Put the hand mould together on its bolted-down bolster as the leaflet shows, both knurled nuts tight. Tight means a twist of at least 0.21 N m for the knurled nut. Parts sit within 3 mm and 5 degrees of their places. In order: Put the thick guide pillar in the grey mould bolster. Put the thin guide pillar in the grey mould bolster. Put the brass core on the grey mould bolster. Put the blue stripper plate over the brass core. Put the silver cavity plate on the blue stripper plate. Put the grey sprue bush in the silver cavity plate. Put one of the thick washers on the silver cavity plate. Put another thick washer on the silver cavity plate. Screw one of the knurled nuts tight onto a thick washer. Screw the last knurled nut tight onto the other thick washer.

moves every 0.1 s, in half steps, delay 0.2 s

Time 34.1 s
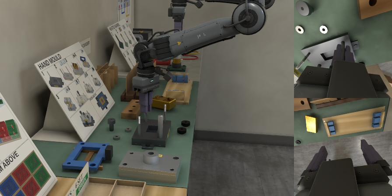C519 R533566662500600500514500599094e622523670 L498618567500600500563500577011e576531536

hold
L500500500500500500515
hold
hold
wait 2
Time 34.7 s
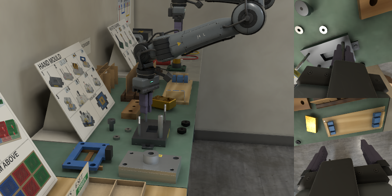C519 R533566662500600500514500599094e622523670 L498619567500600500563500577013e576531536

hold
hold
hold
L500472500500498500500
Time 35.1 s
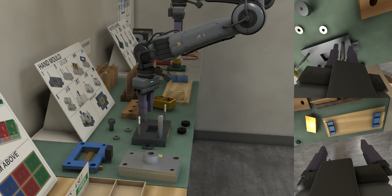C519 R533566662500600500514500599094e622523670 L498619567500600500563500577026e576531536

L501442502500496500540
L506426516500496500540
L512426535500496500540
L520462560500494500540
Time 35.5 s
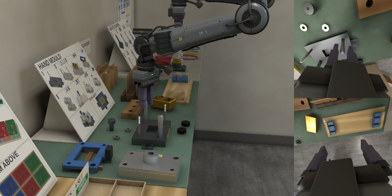C519 R533566662500600500514500599094e622523670 L498608569500600500562500579026e580530537

L529504584501494498531
L533524593501494498500
L531526597500496500500
L530526595500496500500
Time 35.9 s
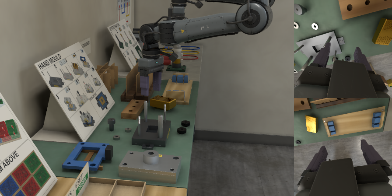C519 R533566662500600500514500599094e622523670 L504605585500600500558500581066e578531537

L530524595502494501500
L532526595502494501500
L531528591500496500500
L526530575500496500500
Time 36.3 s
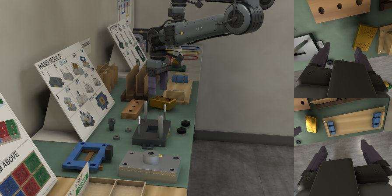C519 R533566662500600500514500599094e622523670 L510611604500600500555500583070e573531540

L519530556
L512520529
hold
L500500500
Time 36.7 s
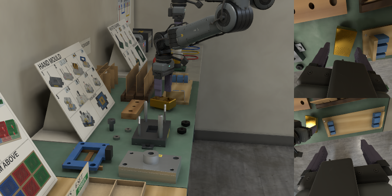C519 R533566662500600500514500599094e622523670 L516617619500600500553500585070e567531551

hold
L500504500
L499522498
L497540495
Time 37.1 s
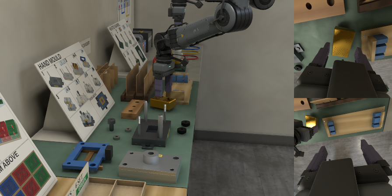C519 R533566662500600500514500599094e622523670 L516618619500600500553500585070e567531551

L499548498
L500546500500500500460
L499530502502500501460
L498514499502500501460
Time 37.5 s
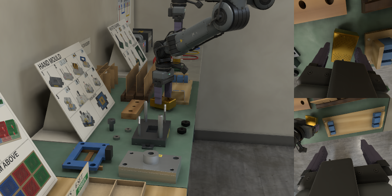C519 R533566662500600500514500599094e622523670 L515626618500600500553500585070e565531553

L501504498500500500500
L500500500
L500502500500500500460
L500504500500500500490
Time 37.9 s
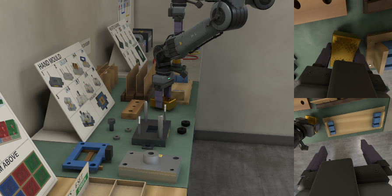C519 R533566662500600500514500599094e622523670 L515629618500600501553500585057e564530555

L500504500500500500490
L500504500500500500490
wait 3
L499486496500506500500
L498468491500512500500
L492438477500520500500
L486422462500528500500
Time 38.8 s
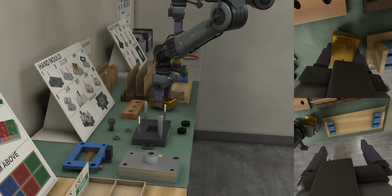C519 R533566662500600500514500599094e622523670 L516628617500600500556500583057e565531553

L483414439502532501500
L484420420502534501500
L483436409499536502500
L481448404499536502500
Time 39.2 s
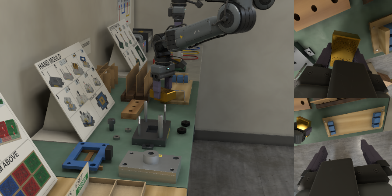C519 R533565662500600500514500599094e622523670 L514615609501600501570499571057e569531543

L479454402500536500500
L480458400500536500500
L480462400499534502500
L479466398499534502500
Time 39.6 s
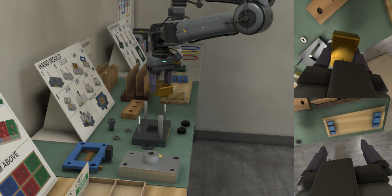C519 R533566662500600500514500599094e622523670 L511604588501600501587499549057e579530534

L479472396500536500500
L480482398500536500500
L484518414498534501500
L487554433498534501500
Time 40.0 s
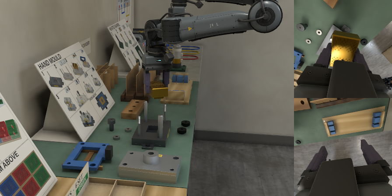C519 R533566662500600500514500599094e622523670 L506599566501600501597499523057e587529537

L492572458500534500500
L494572479500530500500
L496556493500522500500
L497536497500516500500
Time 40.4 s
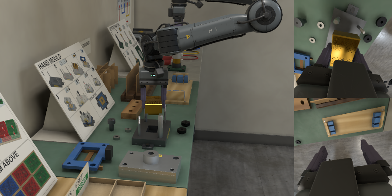C519 R533566662500600500514500599094e622523670 L504610551501600501600499497057e582528527

L496512499
L498496499
hold
hold
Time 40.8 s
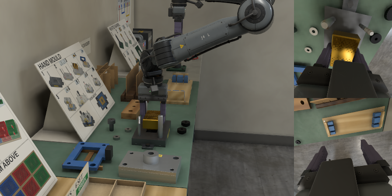C519 R533566662500600500514500599094e622523670 L504621550501600500599499484057e576527520

hold
hold
L496490499
L494490498
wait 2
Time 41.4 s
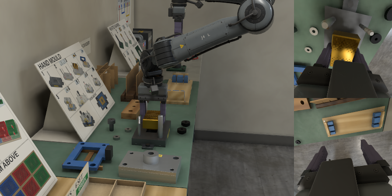C519 R533566662500600500514500599094e622523670 L504621550501600500599499484057e576527520

hold
L500492500
L500496500
L499498498500502500500
L499498498
L498500499
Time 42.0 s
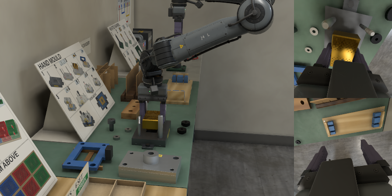C519 R533566662500600500514500599094e622523670 L504622550501600500599499484057e576527520

L498500499
L498500499
L499500498
L500500500
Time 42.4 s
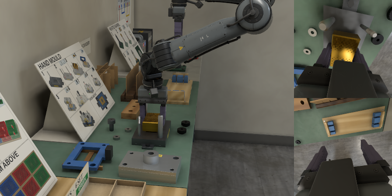C519 R533566662500600500514500599094e622523670 L504624550501600500599499483057e574527519

L498500499
L498500499
hold
hold
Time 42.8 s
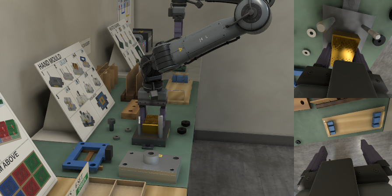C519 R533566662500600500514500599094e622523670 L504626550501600500599499484057e574527519

L498490499
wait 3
L498500499500500500514
hold
L500500500500500500500
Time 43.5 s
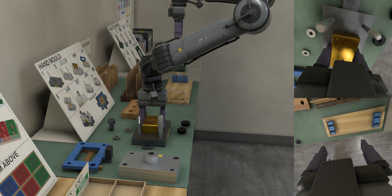C519 R533566662500600500514500599094e622523670 L503626550501600500599499483057e573527519

hold
hold
hold
hold
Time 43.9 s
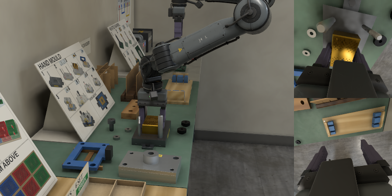C519 R533566662500600500514500599094e622523670 L503626550500600501599500483071e573527519

hold
hold
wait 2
L502500499
hold
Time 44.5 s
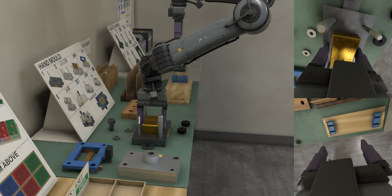C519 R533566662500600500514500599094e622523670 L503626550501600500599499483071e573527519

L502498501
hold
L500500500
L500498500
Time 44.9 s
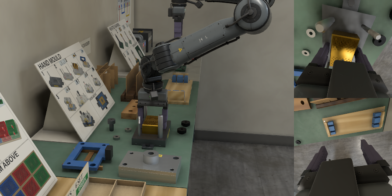C519 R533566662500600500514500599094e622523670 L504626550501600500599499483071e574527519

L498476499
L497448497500500500471
L490424484
L481412467500498500500
L465426443
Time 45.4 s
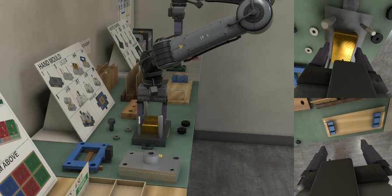C519 R533566662500600500514500599094e622523670 L503620549500600501599500483071e576527520

L452452423500498500500
L443480412e448506514
L442506409e442498478
L441522411
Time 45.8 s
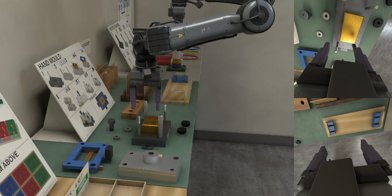C519 R533566662500600500514500599094e622523670 L496604538500600501599501485071e575529528

L442528409499498502500
L443534412
L444538414
L450536424501498502500
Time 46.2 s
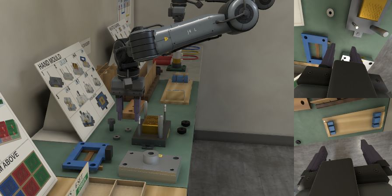C519 R533566662500600500514500599094e622523670 L483608518500600501599500485042e561527520

L460536440
L479526465
hold
hold
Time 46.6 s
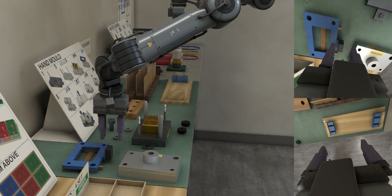C519 R533566662500600500514500599094e622523670 L471617501499600502599501487042e545520510

hold
hold
L500500500
L500506500498500499500
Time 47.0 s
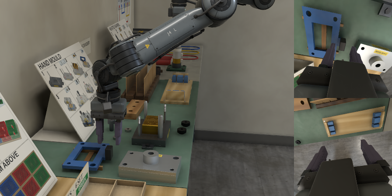C519 R533566662500600500514500599094e622523670 L471618500499600502599501486042e545520510

L498522499496500499500
L498534499
L500538500498500499500
L501534498498500499460
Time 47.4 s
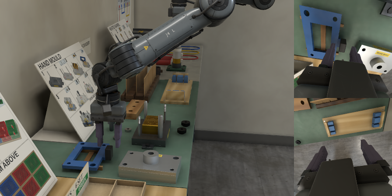C519 R533566662500600500514500599094e622523670 L471621500499600500599501486042e544520511

L500520500500500500460
L499508502500500500460
hold
L500500500500500500466
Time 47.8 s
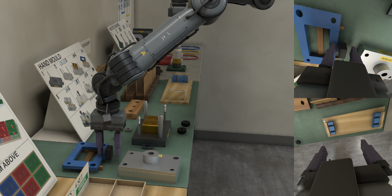C519 R533566662500600500514500599094e622523670 L471627500500600500599500487034e539519512

hold
hold
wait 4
L501478502
L506452508
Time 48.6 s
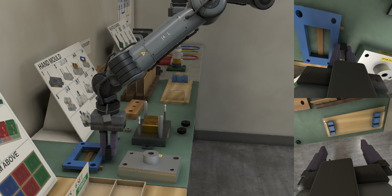C519 R533566662500600500514500599094e622523670 L471627500500600500599500486018e539519512

L517430520502502501500e565520501
L534420533
L552428549
L562442558500500500500
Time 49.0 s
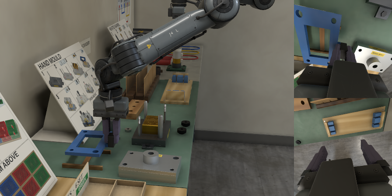C519 R533566662500600500514500599094e622523670 L475613505500600500599500485018e552523512

L568458566
L571470571e572520559
L572478574e572516559
L576484575500502500500e574508552
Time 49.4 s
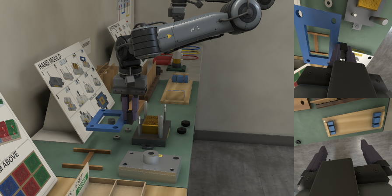C519 R533566662500600500514500599094e622523670 L490603518500600500599500486018e568528523

L576488573e578500540
L576490575e580492526
L574494574e579482501
L569500571502502501500e571476473
